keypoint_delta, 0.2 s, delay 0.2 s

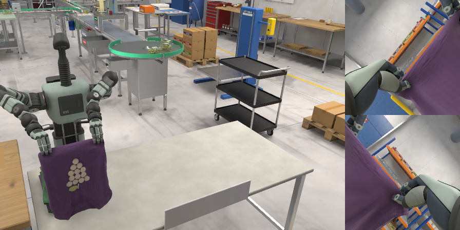R -506 714 1110, 39 76 -51, 48 -64 -60, 1, tips 18 29 105, 18 44 106, 3 41 106, -11 38 102. L -327 714 1204, 21 77 -61, -23 64 73, 2, tips 13 -28 105, 18 -44 106, 3 -42 107, -11 -40 103. Base. Camera 1925, 1 43 90, 100 -2 0

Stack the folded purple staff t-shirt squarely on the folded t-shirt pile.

R501547494505494495500499501t499531484i497477488m501489493r500500500 L502548495502493492500499499t504466484i497519491m501511493r500501499 B500500500
